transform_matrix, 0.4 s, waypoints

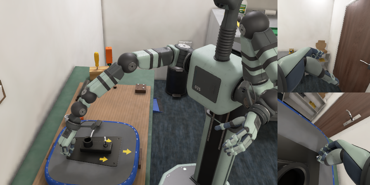R 705 -222 97, 1 -1 -100, 94 34 1, 3, tips 13 31 105, 20 47 105, 5 47 105, -8 35 50. L 434 310 469, 75 -47 -47, -61 -76 -23, 81, tips 13 10 103, 18 -89 104, 3 -89 105, -11 -90 102. Base. Camera 944 594 992, -49 -65 -58, -81 59 2
right matrix: -0.344 0.939 0.013 0.705 0.939 0.345 -0.013 -0.222 -0.017 0.007 -1.000 0.097; gripper: 0.003; thumb: 0.013 0.031 0.105; index: 0.020 0.047 0.105; middle: 0.005 0.047 0.105; ring: -0.008 0.035 0.050
left matrix: 0.252 -0.614 0.748 0.434 -0.461 -0.755 -0.466 0.310 0.851 -0.228 -0.473 0.469; gripper: 0.081; thumb: 0.013 0.010 0.103; index: 0.018 -0.089 0.104; middle: 0.003 -0.089 0.105; ring: -0.011 -0.090 0.102
base: 0.000 0.000 0.000

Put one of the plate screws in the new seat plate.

right matrix: -0.345 0.939 0.013 0.705 0.939 0.345 -0.013 -0.222 -0.017 0.007 -1.000 0.091; gripper: 0.000; thumb: 0.013 0.036 0.103; index: 0.019 0.044 0.104; middle: 0.005 0.045 0.104
left matrix: 0.251 -0.614 0.748 0.434 -0.461 -0.755 -0.466 0.310 0.851 -0.228 -0.473 0.469
